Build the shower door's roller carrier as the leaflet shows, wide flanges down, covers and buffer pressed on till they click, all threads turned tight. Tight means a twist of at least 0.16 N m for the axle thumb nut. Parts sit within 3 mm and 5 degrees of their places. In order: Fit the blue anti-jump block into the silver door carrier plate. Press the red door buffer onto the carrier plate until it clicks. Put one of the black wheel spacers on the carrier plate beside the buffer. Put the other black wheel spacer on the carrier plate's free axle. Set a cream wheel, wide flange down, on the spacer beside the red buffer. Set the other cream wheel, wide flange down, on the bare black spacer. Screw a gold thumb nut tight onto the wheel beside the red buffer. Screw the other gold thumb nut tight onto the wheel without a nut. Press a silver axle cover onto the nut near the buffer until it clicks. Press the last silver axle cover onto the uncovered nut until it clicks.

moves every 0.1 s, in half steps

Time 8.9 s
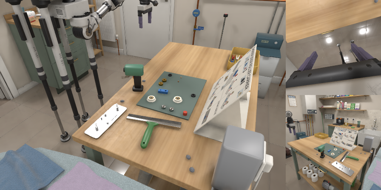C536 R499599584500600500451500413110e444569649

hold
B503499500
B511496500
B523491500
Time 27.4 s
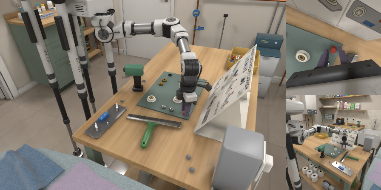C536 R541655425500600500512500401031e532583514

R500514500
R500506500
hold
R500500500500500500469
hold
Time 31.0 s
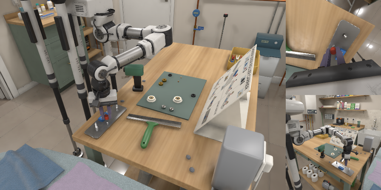C536 R452649413500600500401500488018e517581475

R500522500
R500510500
hold
hold
hold
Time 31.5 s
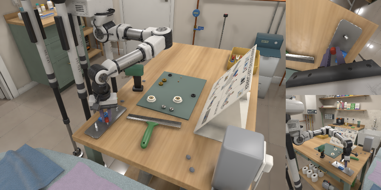C536 R452652413500600500401500488018e517583475

R500502500
R500504500
R500506500
R500506500
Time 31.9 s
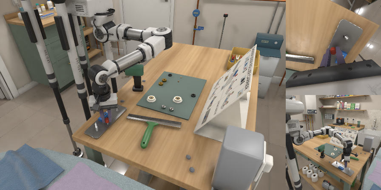C536 R452653413500600500401500488018e517583475

R500508500
R500508500
R500506500
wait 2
R501506498
R503504497
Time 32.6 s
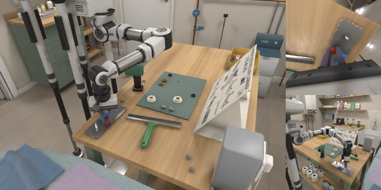C536 R452653413500600500401500488018e517583475

R504504498
R503504500
R502504501
hold
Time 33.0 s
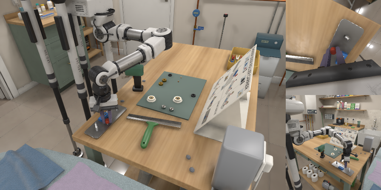C536 R452654413500600500401500488018e517584475

R499500502
R497498500
R496500499
R498500496
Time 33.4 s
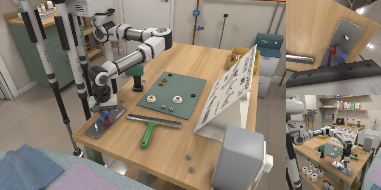C536 R452654413500600500401500488018e517583475

hold
R501500496
hold
R503500497
hold
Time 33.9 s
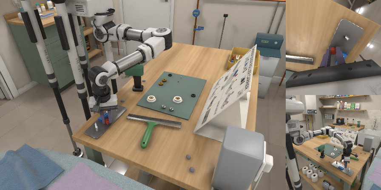C536 R452654413500600501401500488018e516584475

R501504498
R500504500
hold
hold
R500500500
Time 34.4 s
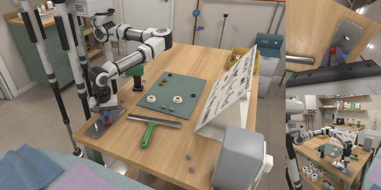C536 R452654413500600500401500488018e517584475

R500504500
R500506500
R500508500
R500510500
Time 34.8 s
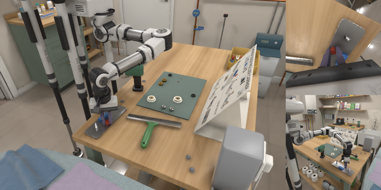C536 R452656413500600500401500488018e517584475

R500512500
R500514500
R500520500
R500524500
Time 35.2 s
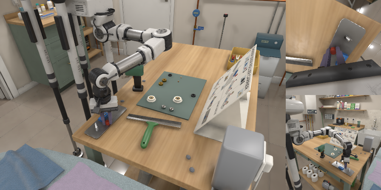C536 R452656413500600500401500488018e517585475

R500526500
R501502498
R500502500
hold
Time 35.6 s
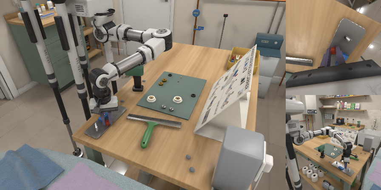C536 R452656413500600500401500488018e517585475

hold
hold
hold
R498498499
R498496499
hold
hold
R500500500
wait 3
R500500500500500500510
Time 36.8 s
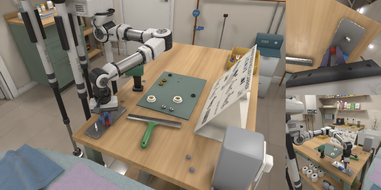C536 R452656413499600500401499488018e517585475

R500500500500500500509
hold
hold
R500496500
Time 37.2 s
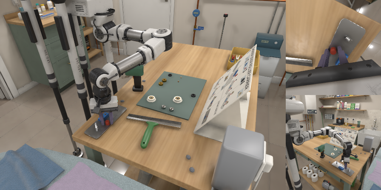C536 R452656413499600500401499488027e517585475

R500488500
R500474500
R500458500
R500444503
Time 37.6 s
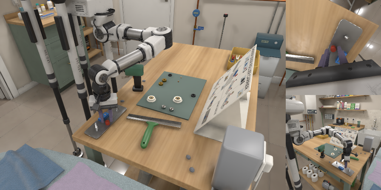C536 R452651413499600500401499488027e517582475

R502434504501498498500
R511436512501496498509
R526448526500492500500
R543466545500486500500
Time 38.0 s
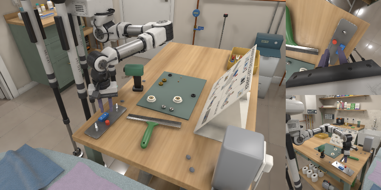C536 R455638416500600500401500485027e518575479

R562482563500480500500
R574494574500478500500
R579498581502476501500
R579500581502476501500
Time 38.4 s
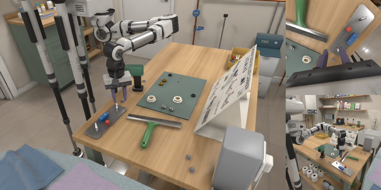C536 R469636431500600500405500470036e527573499

R580500582501476498500
R580502582501476498500
R580500582500474500500
R580500582502474501500
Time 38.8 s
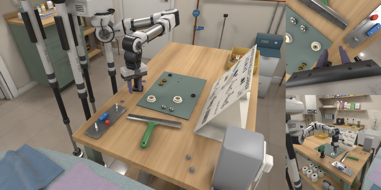C536 R485636448500600499412500453036e531573526

R580500582503476500500
R579500581501476498500
R579500581500476500500
R576500584500476500500
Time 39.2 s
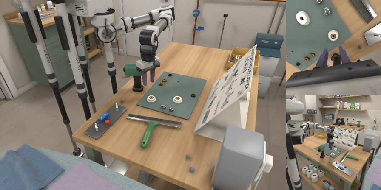C536 R502636465500600500421499438036e528574552

R571500588501474498500
R558502590501474498500
R545504598503476500500e446514603
R538512600502476501500e438518599
